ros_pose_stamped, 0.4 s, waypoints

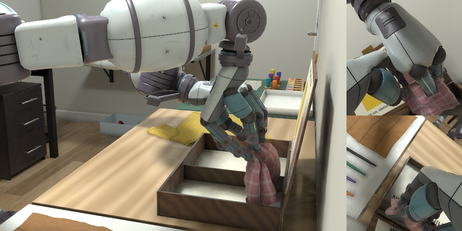R 965 -145 147, 58 0 -82, -82 0 -58, 0, tips 18 47 153, 30 63 154, 6 64 154. L 967 -65 148, 59 0 -81, -81 0 -59, 0, tips 23 -53 152, 29 -71 153, 5 -61 154. Base. Camera 1055 -945 438, -28 92 -27, 96 29 0
right_pose: {position: {x: 0.9649, y: -0.1447, z: 0.1468}, orientation: {x: -0.674, y: 0.674, z: -0.214, w: 0.213}}
right_gripper: {position: 0.0000}
right_thumb: {thumb_x: 0.0184, thumb_y: 0.0468, thumb_z: 0.1533}
right_index: {index_x: 0.0303, index_y: 0.0627, index_z: 0.1545}
right_middle: {middle_x: 0.0062, middle_y: 0.0643, middle_z: 0.1540}
left_pose: {position: {x: 0.9674, y: -0.0652, z: 0.1480}, orientation: {x: -0.674, y: 0.672, z: -0.218, w: 0.216}}
left_gripper: {position: 0.0000}
left_thumb: {thumb_x: 0.0228, thumb_y: -0.0526, thumb_z: 0.1516}
left_index: {index_x: 0.0291, index_y: -0.0709, index_z: 0.1533}
left_middle: {middle_x: 0.0052, middle_y: -0.0613, middle_z: 0.1537}
base: {forward: 0.0000, left: 0.0000, turn_left: 0.000}

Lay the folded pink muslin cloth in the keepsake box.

right_pose: {position: {x: 0.9557, y: -0.1459, z: 0.1169}, orientation: {x: -0.676, y: 0.676, z: -0.209, w: 0.208}}
right_thumb: {thumb_x: 0.0264, thumb_y: 0.0864, thumb_z: 0.1342}
right_index: {index_x: 0.0282, index_y: 0.0383, index_z: 0.1420}
right_middle: {middle_x: 0.0069, middle_y: 0.0524, middle_z: 0.1479}
left_pose: {position: {x: 0.9602, y: -0.0647, z: 0.1189}, orientation: {x: -0.675, y: 0.674, z: -0.212, w: 0.211}}
left_thumb: {thumb_x: 0.0263, thumb_y: -0.0840, thumb_z: 0.1355}
left_index: {index_x: 0.0289, index_y: -0.0498, index_z: 0.1442}
left_middle: {middle_x: 0.0068, middle_y: -0.0506, middle_z: 0.1478}
